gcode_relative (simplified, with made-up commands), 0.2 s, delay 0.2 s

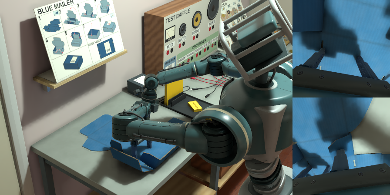R 564 -91 842, -2 24 -97, 3 -97 -24, 0. L 479 40 815, 0 0 -100, 0 -100 0, 90. Base. Camera -376 1104 1858, 53 -68 -50, -79 -61 -1

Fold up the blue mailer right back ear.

T1 G91 G1 X-1.0 Y-7.4 Z18.7 A-0.4 B0.0 C0.0 S0.4
T2 G91 G1 X0.0 Y0.0 Z0.0 A0.0 B0.0 C0.0 S90.3
